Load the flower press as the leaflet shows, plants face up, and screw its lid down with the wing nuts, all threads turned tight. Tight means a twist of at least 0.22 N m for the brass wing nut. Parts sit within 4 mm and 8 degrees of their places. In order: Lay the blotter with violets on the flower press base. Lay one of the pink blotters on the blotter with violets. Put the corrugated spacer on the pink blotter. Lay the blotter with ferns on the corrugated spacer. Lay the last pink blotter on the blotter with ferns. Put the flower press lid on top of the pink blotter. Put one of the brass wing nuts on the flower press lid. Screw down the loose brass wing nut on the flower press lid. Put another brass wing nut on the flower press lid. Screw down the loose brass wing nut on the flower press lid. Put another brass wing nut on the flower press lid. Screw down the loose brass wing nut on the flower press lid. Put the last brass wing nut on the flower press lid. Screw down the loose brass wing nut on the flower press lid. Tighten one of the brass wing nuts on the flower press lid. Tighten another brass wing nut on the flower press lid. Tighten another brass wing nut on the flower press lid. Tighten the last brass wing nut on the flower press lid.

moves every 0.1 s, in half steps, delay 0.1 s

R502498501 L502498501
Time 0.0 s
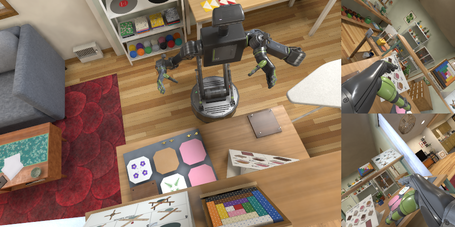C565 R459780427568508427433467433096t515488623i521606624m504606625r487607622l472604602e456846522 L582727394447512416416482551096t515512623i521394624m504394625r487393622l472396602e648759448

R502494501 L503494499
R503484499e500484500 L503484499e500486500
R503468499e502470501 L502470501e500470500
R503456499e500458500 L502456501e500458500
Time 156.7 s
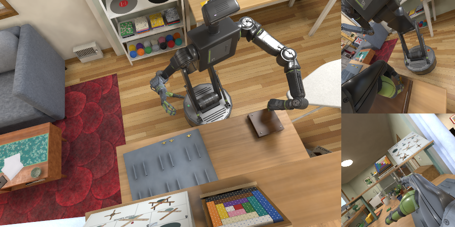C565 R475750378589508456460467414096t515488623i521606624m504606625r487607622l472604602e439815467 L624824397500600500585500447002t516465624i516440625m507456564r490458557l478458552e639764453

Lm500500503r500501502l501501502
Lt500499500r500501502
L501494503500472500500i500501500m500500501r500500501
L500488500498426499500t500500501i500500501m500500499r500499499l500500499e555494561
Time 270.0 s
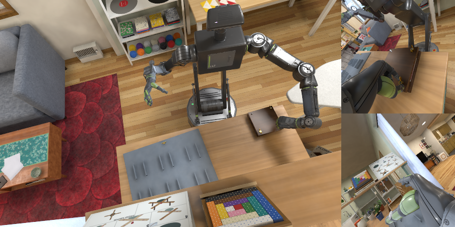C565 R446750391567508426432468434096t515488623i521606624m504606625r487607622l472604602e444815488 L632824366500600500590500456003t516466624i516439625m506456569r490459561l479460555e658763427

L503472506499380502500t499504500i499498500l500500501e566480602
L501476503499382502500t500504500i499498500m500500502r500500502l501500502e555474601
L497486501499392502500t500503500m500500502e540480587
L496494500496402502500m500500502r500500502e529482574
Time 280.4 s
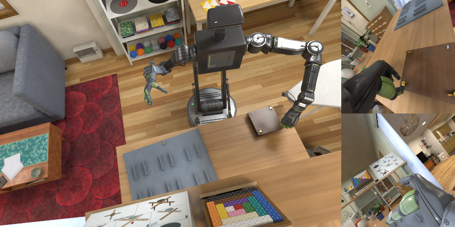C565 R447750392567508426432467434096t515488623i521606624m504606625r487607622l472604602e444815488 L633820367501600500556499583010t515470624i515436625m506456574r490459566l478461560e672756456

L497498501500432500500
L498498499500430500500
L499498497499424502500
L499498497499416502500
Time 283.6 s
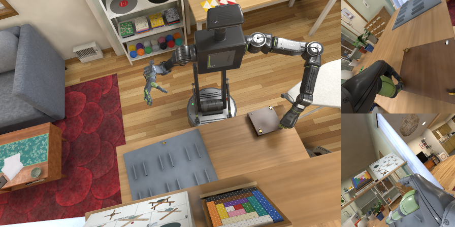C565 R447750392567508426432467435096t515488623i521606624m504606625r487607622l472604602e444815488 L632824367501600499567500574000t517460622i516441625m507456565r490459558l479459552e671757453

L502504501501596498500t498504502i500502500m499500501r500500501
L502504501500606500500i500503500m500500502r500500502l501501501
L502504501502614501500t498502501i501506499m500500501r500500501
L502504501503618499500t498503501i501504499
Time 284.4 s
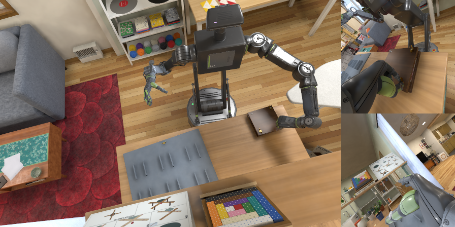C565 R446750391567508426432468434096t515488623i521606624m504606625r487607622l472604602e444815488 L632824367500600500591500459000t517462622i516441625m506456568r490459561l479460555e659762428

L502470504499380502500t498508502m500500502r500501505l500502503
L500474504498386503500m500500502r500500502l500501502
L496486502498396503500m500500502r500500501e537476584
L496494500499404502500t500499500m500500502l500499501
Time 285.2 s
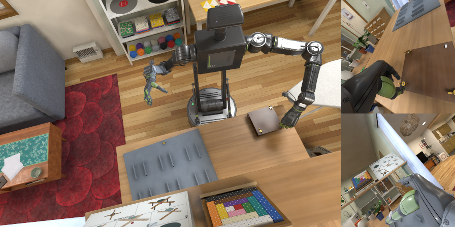C565 R447750392567508426432467435096t515488623i521606624m504606625r487607622l472604602e445815488 L633820367501600501553499585010t515470625i515435625m507456573r491460566l478461559e672756456

L497498501499432502500
L497500501500430500500
L498498499500426500500
L499498497499416502500
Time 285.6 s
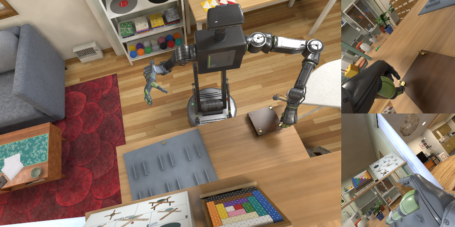C565 R447750392567508426432467435096t515488623i521606624m504606625r487607622l472604602e444815488 L632820368500600501511499599010t515470625i515435625m507456574r491460566l478461559e672756457

L501498498499406502500
L501498498500396500500
L501500498500386500500e460516405
L501500498500380500500
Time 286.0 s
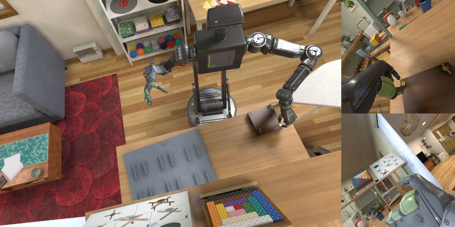C565 R447750392567508426432467435096t515488623i521606624m504606625r487607622l472604602e444815488 L633820367499600500446500584010t515470625i515435625m507456574r491460566l478461559e669760447

L500500500501382498500
L499500502503420499500
L499500502503466499500
hold
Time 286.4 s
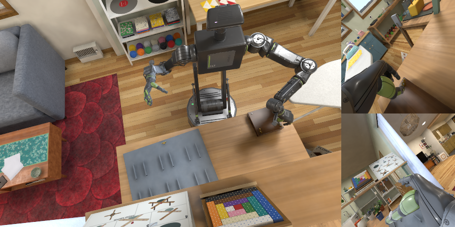C565 R447750392567508426432467434096t515488623i521606624m504606625r487607622l472604602e444815488 L632820367500600499403500523010t515470625i515435625m507456574r491460566l478461559e660764430

hold
hold
hold
L499518502500514500500
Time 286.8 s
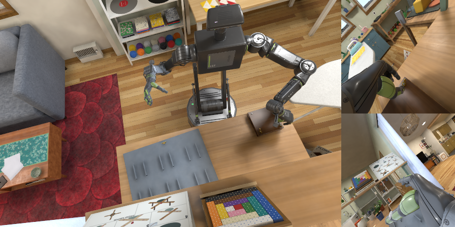C565 R447750392567508426432467434096t515488623i521606624m504606625r487607622l472604602e444815488 L633820367500600500402500519010t515470625i515435625m507456574r491460566l478461559e659764429

L500532504500534500500t500498500i500503501
L502524504500566500500t501491498i501506499m500500499
L501508503500598500500t500498499i500503500m499500500e546474573
L501500503500614500500
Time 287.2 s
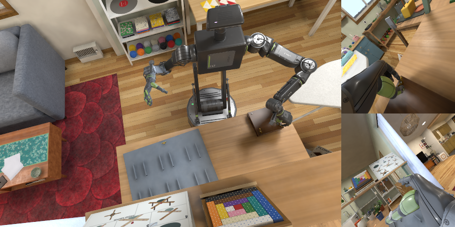C565 R447750392567508426432467434096t515488623i521606624m504606625r487607622l472604602e444815488 L632825367500600500410500544006t515468624i516438625m507456574r491460566l478461559e662765434

L501498503500614500500t499502500
L499496502500602500500t498502501
L499496502499592502500t499499500i501504499e519476555
L498498499499584502500t500493498i502509497m500500498r499500498l501500499
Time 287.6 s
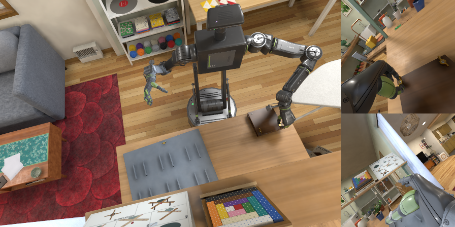C565 R447750392567508426432467435096t515488623i521606624m504606625r487607622l472604602e444815488 L633825368501600501470499595007t516468624i515437626m506456574r491460566l478461559e671759451

L498498499499574502500t500491497i501511497m500500497r500500497l501500497
L497498501499566502500t500494499i501509498
L499496502498564499500m500500497r500500497l501500497
L502498501498564499500t499500500i500503499m500500497r500500497l500500498
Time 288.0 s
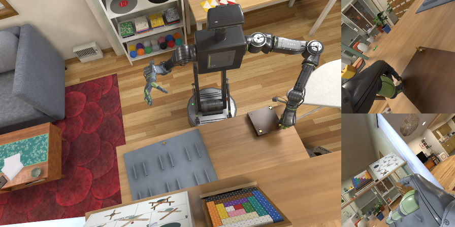C565 R447750392567508426432467434096t515488623i521606624m504606625r487607622l472604602e445815488 L633825367500600501531499595002t516465624i516440625m506456572r491460563l479461556e672756456

L502498501500566500500m500500497l500499498
L500498500500566500500m500500497r500499499
L500498500498570499500l500499500
L500498500501584498500t498500500i500502500m500501500r499499501l500500501
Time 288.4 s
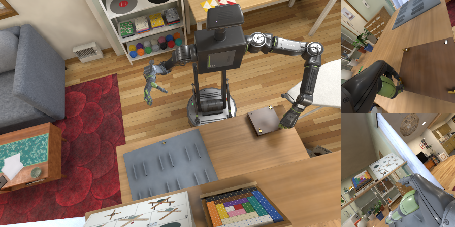C565 R447750392567508426432467435096t515488623i521606624m504606625r487607622l472604602e445815488 L633825367500600500572500570003t516466624i516439625m506456568r491459560l479460554e671758451

L500498500501596498500t498501500i500501500m500501502l500500502
L500500500501606498500t498502500r500500502
L501500498501612498500m500500503l500500502
L500500500501616498500r500501502
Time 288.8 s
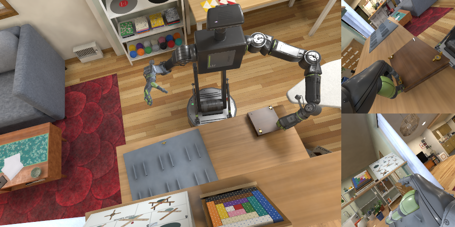C565 R447750392567508426432467435096t515488623i521606624m504606625r487607622l472604602e445815488 L633825367500600500599500515004t516466624i515438626m506457569r490459562l478460556e666762440

L500498500501610498500i500501499
L502492501501538498500t499500500i500501500m500500499r499500500e477494471
L501484503500446500500t500501500i500499500r500499499l500500499e536486546
L504476505498394499500t500502500i499497500e566484591
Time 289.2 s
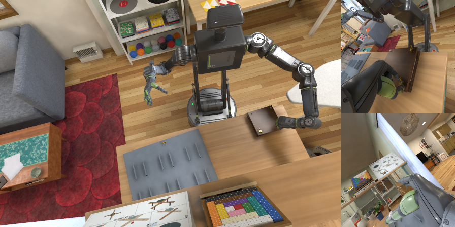C565 R446750391567508426432468434096t515488623i521606624m504606625r487607622l472604602e444815488 L632824366500600500592500460005t515468624i515438626m506457571r490460563l478460557e659763428

L503472506500380500500i500496500m500500501l501500500e564482606
L500478504499386502500i500497500m500500502r500500502l501500501e551478596
L499490502497396501500t500501500m500500502l500500502
L497496501497404501500i500501500m500500502r500500502
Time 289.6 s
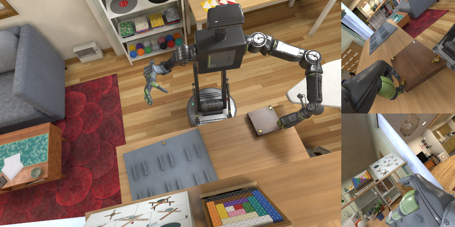C565 R447749392567508426432467435096t515488623i521606624m504606625r487607622l472604602e445815488 L633820367501600501595499531009t516470624i515435625m506457571r490459563l479460557e668760444

L496494500498418503500m500500502r500500502
L496496502499428502500l501500501
L498500503500430500500r500501501
L496498502499432502500l501501501
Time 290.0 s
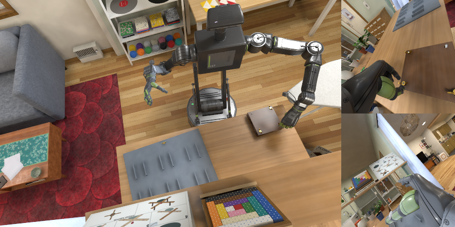C565 R447750392567508426432467435096t515488623i521606624m504606625r487607622l472604602e444815488 L633820367501600501558499581009t516470624i516436626m506457574r490459565l478460559e672757455

L497498501499432502500t499500501
L500498500500432500500
L498498499500426500500
L498498499499416502500
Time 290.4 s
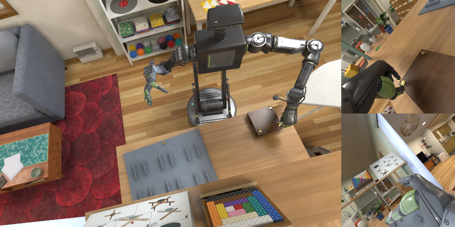C565 R447750392567508426432467435096t515488623i521606624m504606625r487607622l472604602e444815488 L633820368500600501511499599009t515470625i516436626m506457574r490460566l479461559e672757457

L500498500499406502500
L501498498500396500500e475518428
L501500498500386500500
L501500498500380500500e449520399
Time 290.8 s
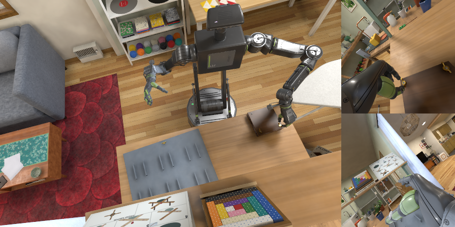C565 R447750392567508426432467435096t515488623i521606624m504606625r487607622l472604602e444815488 L633820368499600500438500578009t515470625i516436626m506457574r490460566l479461559e667761442

L500502500503382499500
L497500501503418499500
L498500503503466499500
L501498503
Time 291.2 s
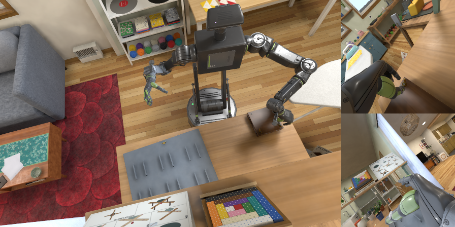C565 R447750392567508426432467434096t515488623i521606624m504606625r487607622l472604602e445815488 L632820367500600499403500523009t515470625i516436626m506457574r490460566l479461559e660764430

hold
L501500503
L499514502500500500500
L500532500500504500500t500498500i500502500
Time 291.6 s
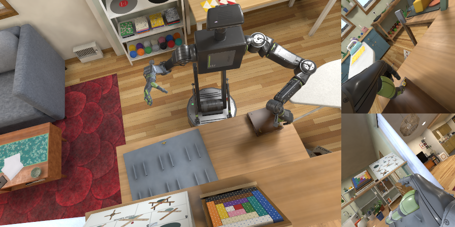C565 R447750392567508426432467434096t515488623i521606624m504606625r487607622l472604602e445815488 L633820368500600500402500519009t515470625i516436626m506457574r490460566l479461559e659765429

L500528500500540500500t500494499i500505499
L500510500500588500500t500498500i500502500e543480562
L501498503500614500500e554470586
L501496505500620500500t500501500
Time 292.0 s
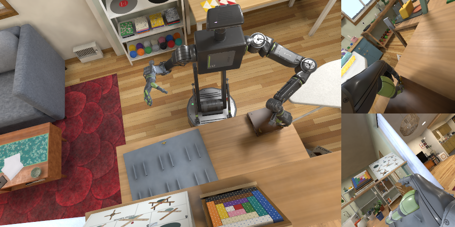C565 R447750392567508426432467434096t515488623i521606624m504606625r487607622l472604602e444815488 L632825367500600501419500558005t516467625i515438625m506457574r490460566l479461559e666763440

L500498504498612499500
L501498503498604499500e528472572
L500498500499594502500t498501500
L500496500499580502500t497501499i500502499
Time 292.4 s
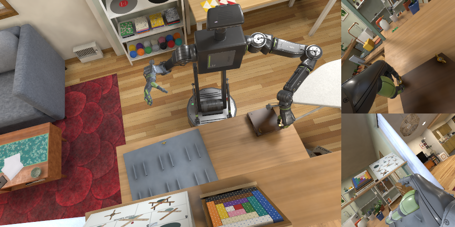C565 R447750392567508426432467434096t515488623i521606624m504606625r487607622l472604602e444815488 L633825367501600501477500597006t517468625i515437626m506457574r490460566l479461559e671759452

L500496500499570502500i500503499
L500498500500566500500
L500498500498564499500t500499500
L500498500498566499500t501493499i501508498m500500499r500500499l500500499
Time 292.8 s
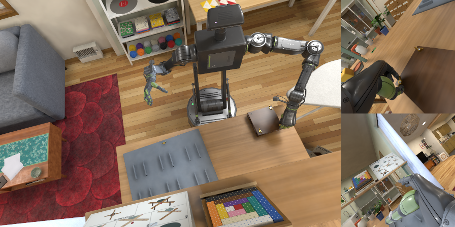C565 R447750392567508426432467434096t515488623i521606624m504606625r487607622l472604602e444815488 L633825367500600501537499593008t515469624i515437626m506457574r490460566l479461559e672757456

L500498500500566500500t501487497i502514496m500500497r500500497l500500497
L500496500500566500500t500492498i501509497l501500497
L500498500500576500500t499496499i501507498m500500497r500500497
L500498500500586500500t499498499i501505498m500500497r500500497l501499498
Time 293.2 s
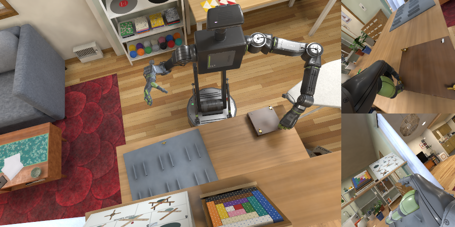C565 R447750392567508426432467435096t515488623i521606624m504606625r487607622l472604602e444815488 L633825367500600500576500565002t516464623i515439625m506456571r490460563l479461557e670759450

L500498500501596498500t499499499m500500497l500500498
L500498500499608497500t499501500i500503499m500500497r500500497l500500498
L500498500498618499500r500499498l500499499
L501498503501622498500t499498500i501505499e432504401
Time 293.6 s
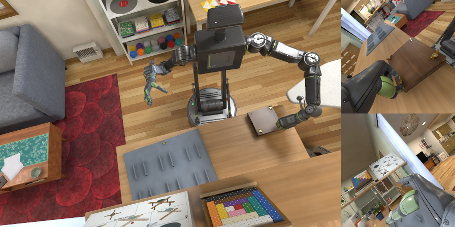C565 R447750392567508426432467435096t515488623i521606624m504606625r487607622l472604602e444815488 L633825367500600500600500507003t516465623i515439625m507456568r490460561l479461555e665763437

L501494503501584498500i500503499
L502488501501492498500t500499500i500501500m500500501r500501501l500501500
L502480504501414498500t500502500i500498500
L503472506500384500500e567480601
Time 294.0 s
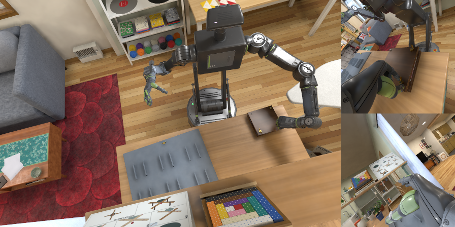C565 R446750391567508426432468434096t515488623i521606624m504606625r487607622l472604602e445815488 L632825366500600500591500459003t516465624i516439625m507456567r490460560l479460554e657763426

L501474505499382502500t500503500i500497500m500500502r500500502l500500502e559476606
L499484502498390503500t499503500m500500502r500499503l501501502e545480595
L497492501499398502500m500500502r500499504l501501503e533478579
L495496501499410502500t499502501m500500502
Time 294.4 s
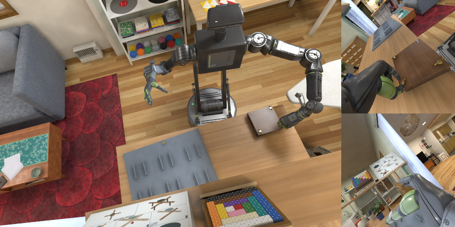C565 R447750392567508426432467435096t515488623i521606624m504606625r487607622l472604602e445815488 L633820367501600500592499540007t516468624i516437625m507456570r491460562l479461556e669759446

L495496501497424501500m500500502l500500502
L496496502497430501500m500500502r499500502
L498498503499432502500m500500502l500500501
L499500502499432502500m499500502l500500501
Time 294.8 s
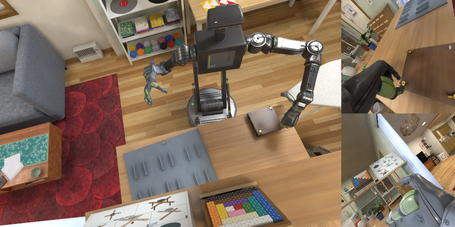C565 R447750392567508426432467434096t515488623i521606624m504606625r487607622l472604602e444815488 L633820367501600500553499585009t515470625i516436625m507456572r490460565l479461558e672756456

L498498499499432502500
L498498499500430500500
L498498499500422500500m500500501
L498498499499410502500
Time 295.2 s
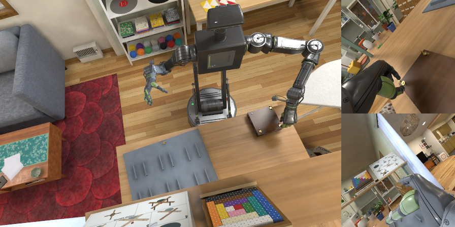C565 R447750392567508426432467435096t515488623i521606624m504606625r487607622l472604602e444815488 L633820368500600500505500600009t515470625i516436625m506456574r490460566l479461559e672757457

L500498500499400502500
L501500498500390500500
L501500498500382500500
L501500498500380500500e446522402
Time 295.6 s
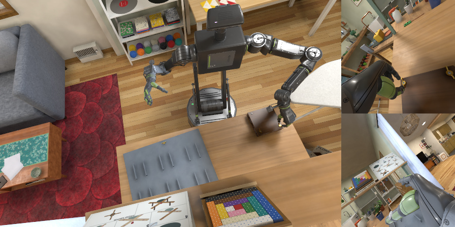C565 R447750392567508426432467435096t515488623i521606624m504606625r487607622l472604602e444815488 L633820368499600500437500578009t515470625i516436625m506457574r490460566l479461559e668761445

L500500500503398499500
L499500502503442499500
hold
hold
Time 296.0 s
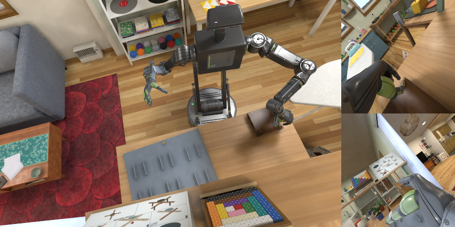C565 R447750392567508426432468434096t515488623i521606624m504606625r487607622l472604602e444815488 L632820367500600500402500519009t515470625i516436625m506457574r490460566l479461559e659765429

hold
hold
L500518500500502500500
L498532499500512500500t500498500i500502501
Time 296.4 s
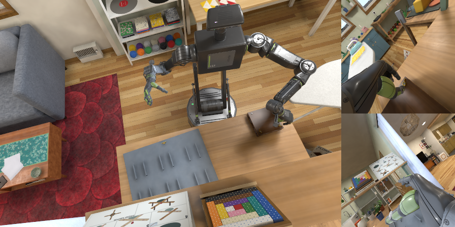C565 R447750392567508426432467435096t515488623i521606624m504606625r487607622l472604602e444815488 L633820368500600500402500519009t515470625i516436625m506457574r490460566l479461559e659765429

L500526500500552500500t500492498i500505499m500500499r500500499
L502508501500596500500t500498500i500502500m500499500r501500500e546474568
L501498505500616500500m500500501
L500496504500618500500m500500501
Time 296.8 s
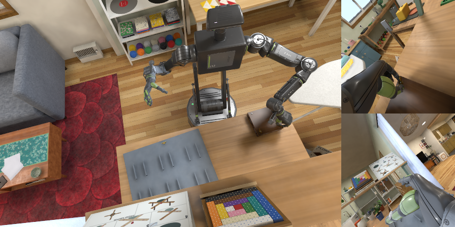C565 R447750392567508426432467434096t515488623i521606624m504606625r487607622l472604602e444815488 L632826367500600500416500554004t516467624i516439625m506456574r490460566l479461559e664764436

L501496503498610499500t498501500
L501496503497600501500r499500500e523474564
L499498502499588502500i500502500
L500498500499576502500t498500500
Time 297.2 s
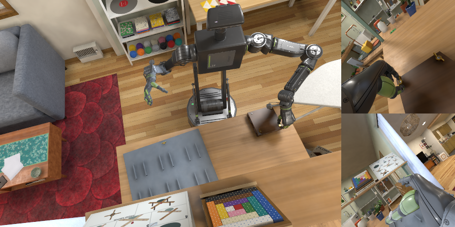C565 R447750392567508426432467434096t515488623i521606624m504606625r487607622l472604602e444815488 L633825367501600501481499598007t516468625i515436626m506456575r490460566l479461559e671759453

L500498500500568500500i500504500
L500498500498566499500i500504499
L500498500498564499500
L502498501500564500500i500504499
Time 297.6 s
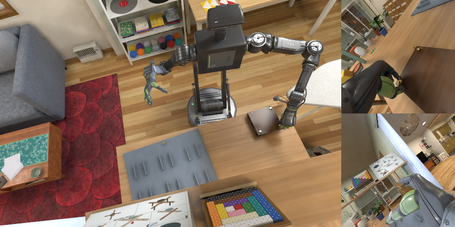C565 R447750392567508426432467434096t515488623i521606624m504606625r487607622l472604602e444815488 L633825367500600500533499594007t515469625i515437626m506456575r490460566l479461559e672757456

L500498500500566500500t499499499i500504499
L500498500500568500500
L500498500501580498500
L500498500501592498500
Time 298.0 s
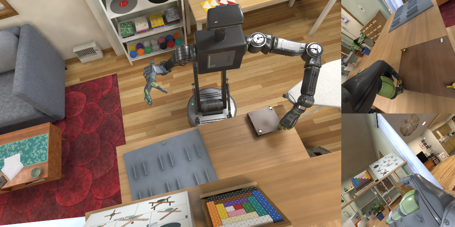C565 R447750392567508426432467435096t515488623i521606624m504606625r487607622l472604602e444815488 L633825367500600500573500568007t515469624i515437626m506456575r490460566l479461559e671758452

L499500502500604500500
L499500502500614500500i500505498
L499500502501620498500i501505498
L501498503501620498500t500499500e431502400
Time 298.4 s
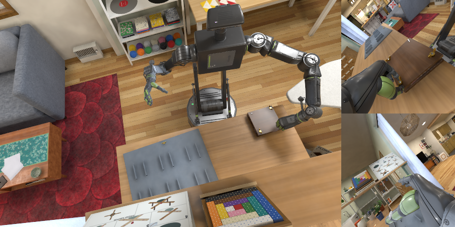C565 R447750392567508426432467435096t515488623i521606624m504606625r487607622l472604602e444815488 L633825367500600500600500500006t514469624i515438626m506456575r490460566l479461559e664763436

L502496504501588498500
L502496504501542498500t501496499m500500499
Lt501492498i501508498m500500497r500500497l500499498
Lt501495499i501505499l501500497
